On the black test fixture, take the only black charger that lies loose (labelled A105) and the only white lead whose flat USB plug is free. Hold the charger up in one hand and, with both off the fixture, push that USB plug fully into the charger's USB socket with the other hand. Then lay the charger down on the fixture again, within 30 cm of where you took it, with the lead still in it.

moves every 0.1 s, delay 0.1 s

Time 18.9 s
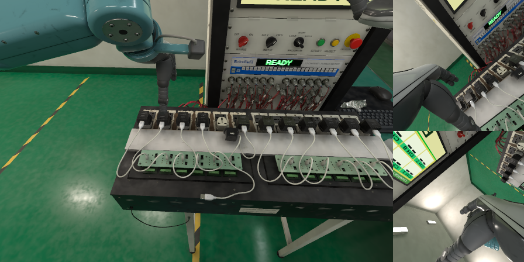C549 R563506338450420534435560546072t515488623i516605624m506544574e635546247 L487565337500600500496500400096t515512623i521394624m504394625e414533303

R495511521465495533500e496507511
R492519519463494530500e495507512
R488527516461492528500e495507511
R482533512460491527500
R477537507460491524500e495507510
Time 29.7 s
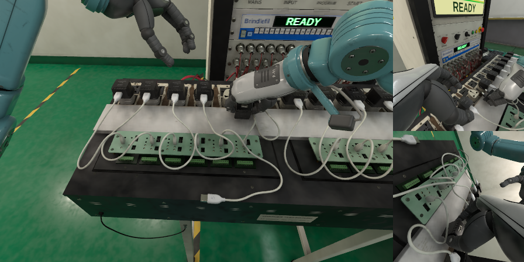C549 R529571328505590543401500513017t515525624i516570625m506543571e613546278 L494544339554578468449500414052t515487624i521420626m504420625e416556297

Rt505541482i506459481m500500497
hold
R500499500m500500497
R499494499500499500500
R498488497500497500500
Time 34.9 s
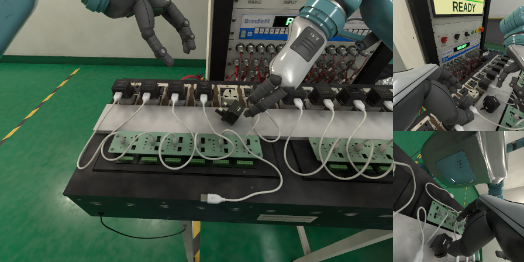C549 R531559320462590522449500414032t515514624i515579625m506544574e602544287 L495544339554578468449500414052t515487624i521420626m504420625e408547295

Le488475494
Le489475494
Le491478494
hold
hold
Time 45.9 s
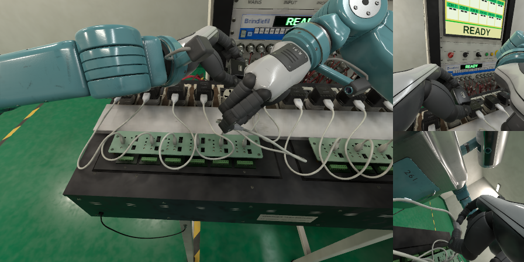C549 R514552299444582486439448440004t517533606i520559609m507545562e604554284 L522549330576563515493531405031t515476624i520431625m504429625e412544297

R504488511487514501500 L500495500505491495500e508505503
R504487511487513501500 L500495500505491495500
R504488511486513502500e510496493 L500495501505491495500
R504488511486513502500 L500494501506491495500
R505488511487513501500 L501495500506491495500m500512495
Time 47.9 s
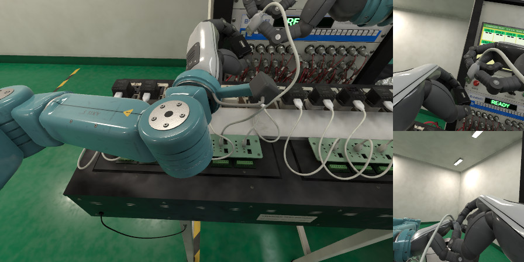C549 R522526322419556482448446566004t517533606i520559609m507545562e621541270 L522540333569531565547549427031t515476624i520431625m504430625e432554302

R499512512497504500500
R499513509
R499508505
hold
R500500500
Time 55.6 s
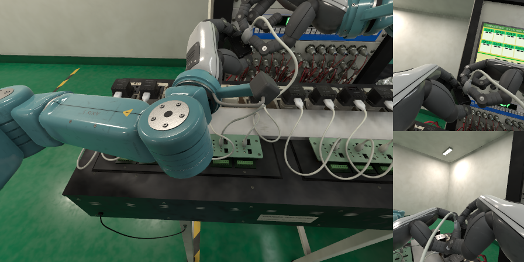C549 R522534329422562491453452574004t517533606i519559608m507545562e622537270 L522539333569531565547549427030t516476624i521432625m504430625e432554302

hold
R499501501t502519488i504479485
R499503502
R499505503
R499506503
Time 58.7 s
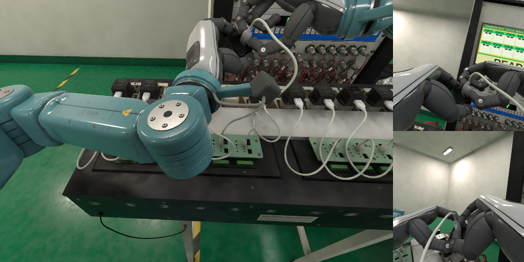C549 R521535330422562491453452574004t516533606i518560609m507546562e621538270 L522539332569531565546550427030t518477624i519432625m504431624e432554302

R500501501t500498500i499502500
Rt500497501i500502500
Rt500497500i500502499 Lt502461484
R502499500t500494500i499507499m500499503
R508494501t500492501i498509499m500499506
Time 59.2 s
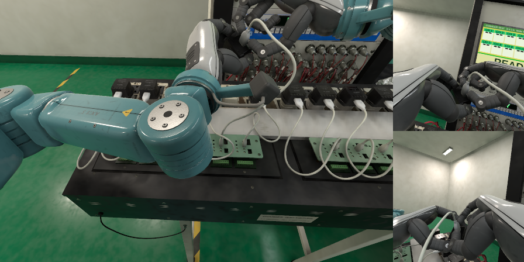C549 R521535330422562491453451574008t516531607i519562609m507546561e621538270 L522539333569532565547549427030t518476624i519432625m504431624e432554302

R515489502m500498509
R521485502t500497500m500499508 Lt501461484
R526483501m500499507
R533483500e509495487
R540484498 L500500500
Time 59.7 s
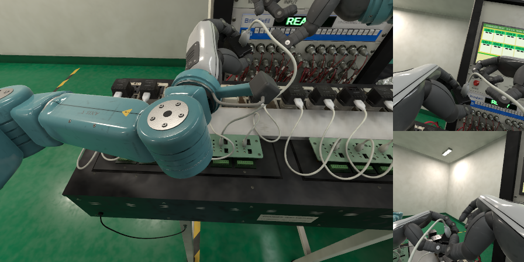C549 R530529331422562491453451574019t516523607i517571608m507543572e624538267 L522539333569531565547549427030t516476624i519432625m504431625e432554302

R545485496 L500502500497501501500
R546489495 L500504499494501502500
R545490494 L500505499491501503500
R543491494m500500501 L500507498489501504500t502465487i501523492m501512496e500495501
R538491495 L499508499486502505500t500472491i502519494m501510497e500493501
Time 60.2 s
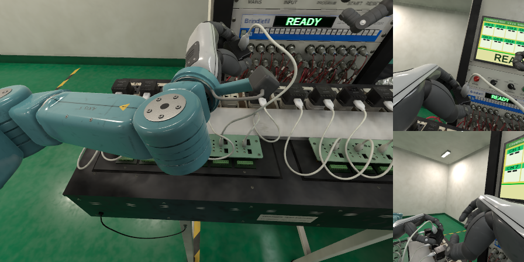C549 R553523329422562491453451574019t516523607i517571608m507543574e629538258 L522541332569538561544545422030t516476624i519432625m504431625e432554302

R533492496 L499509499484502506500i502518494e501494501
R526494497 L499510499483502506500t501468489i500521493m501511496e502496501
R520496498 L500511498483502506500t502470490i499519494e503496501
R511498499 L499511498483502506500t503470490
L499512499483502506500t504470490
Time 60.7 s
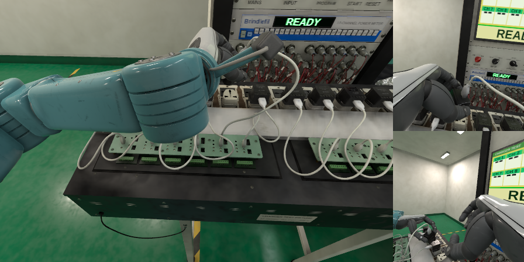C549 R569519327422562491453451574019t516523607i517571608m507543575e632537254 L521548331566560545538525411031t513477624i521432625m505430625e433551302

L500514499483502506500t505466488i499521493m500513495
L502518499484502506500t504472491i499517494m500511496
L505527499488502505500
L508534499493501503500t504472491e503513498
L508534499e501515498
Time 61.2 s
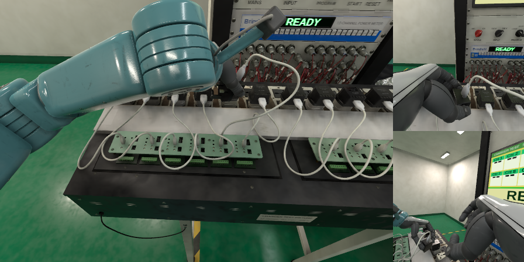C549 R570519327422562491453451574019t516523607i517571608m507543575e632537254 L522558330560577523533502406031t514477624i521432625m504430625e436553302

L506527499e500514497
L503520500e499512497
L501513500e498508498
L500508500
hold
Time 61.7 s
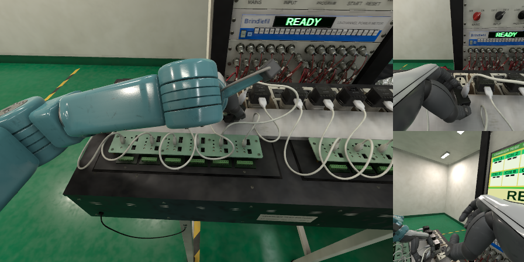C549 R570519327422562491453451574019t516523607i517571608m507543575e632537254 L524571329559578521533500406031t515477624i521432625m504430625e436559301

hold
Lt503477494i499514496m500509497
R500500500 Lt501491498i500506499m500503499
Lt500501500i500499500m500499500
Lt500501500
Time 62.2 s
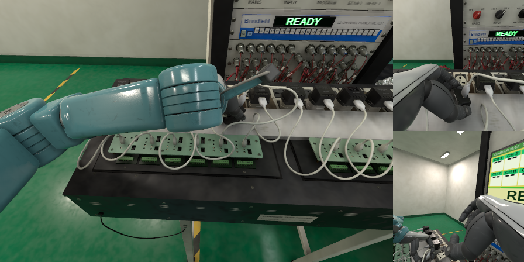C549 R570519327422562491453451574019t516523607i517571608m507543575e632537253 L524571329559578521533500406032t515477624i521432625m504430625e436559301

Lt500501500i500498500m500498500
Lt500501500i500498500m500498500
Lt500505500i500495500m500495500
Li500495500
Lt500503500m500497500
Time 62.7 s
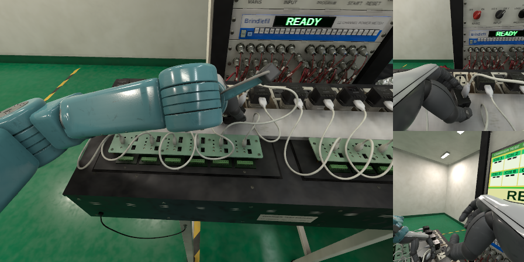C549 R570519327422562491453451574019t516523607i517571608m507543575e632537254 L524571329559578521533500406040t515482624i521427625m504426625e436559301

Lt501500500
L499499500t501501500i500498500m500497500
L494493498i500498500
L488485496t500501500m499497500
L482478494
L477474492m499500500
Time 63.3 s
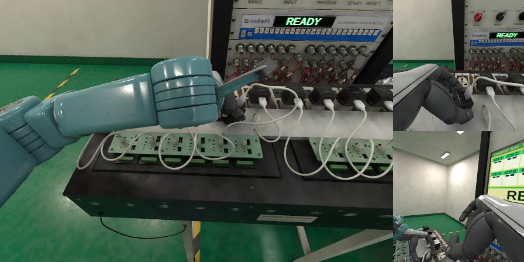C549 R570519327422562491453451574019t516523607i517571608m507543575e632537253 L522568328559578521533500406047t515484624i521423625m504422625e434558301

L472472490m500501500e479485500
L468472489e473478499
L469475490e470474497
L472479491e471474495
L477483492e474476494
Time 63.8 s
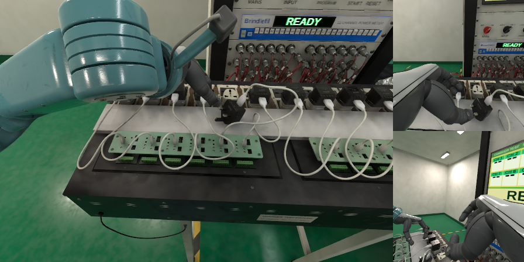C549 R570519327422562491453451574019t516523607i517571608m507543575e632537253 L507554323559578521533501406047t515484624i521423625m504422625e422549300

L482487494e480483494
L490492496
hold
hold
hold
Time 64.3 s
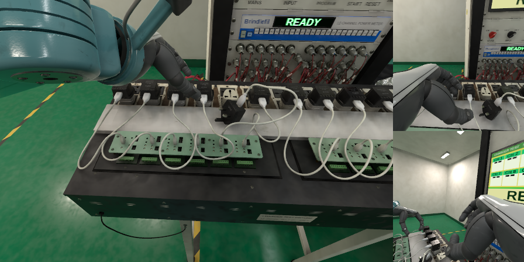C549 R570519327422562491453451574019t516523607i517571608m507543575e632537254 L499549321559578521533500406047t515484624i521423625m504422625e414542298

hold
L500500500
hold
hold
hold
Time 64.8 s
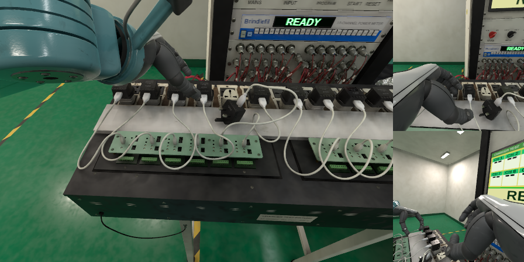C549 R570519327422562491453451574019t516523607i517571608m507543575e632537254 L499549321559578521533500406047t515484624i521423625m504422625e414542298

hold
hold
hold
hold
hold
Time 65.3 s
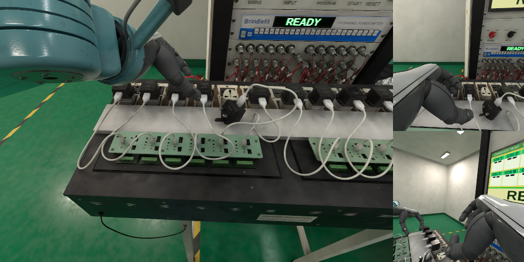C549 R570519327422562491453451574019t516523607i517571608m507543575e632537254 L499549321559578521533500406047t515484624i521423625m504422625e414542298

done
